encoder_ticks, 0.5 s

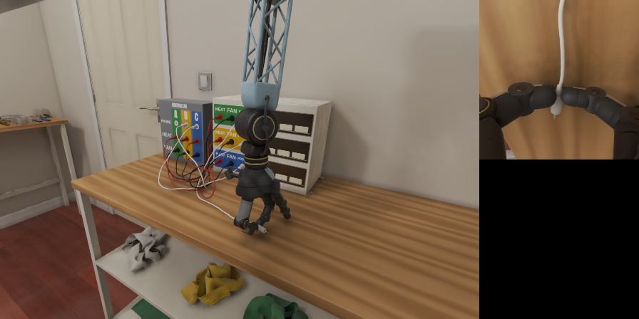R joints 8 73 0 114 28 -9 -27, 528 -92 838, 0 -8 -100, 99 -15 1, 4, tips 0 -15 156, 30 112 167, 0 12 158, -30 108 170. Torso joints 834. Camera 39 -326 1222, 81 49 -33, 53 -85 3
2142,2882,2045,3346,2361,1949,1739,4,0,-15,156,30,112,167,0,12,158,-30,108,170,834

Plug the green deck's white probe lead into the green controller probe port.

2130,2854,2035,3363,2366,1968,1743,0,0,4,144,30,97,176,0,-18,137,-30,106,171,835
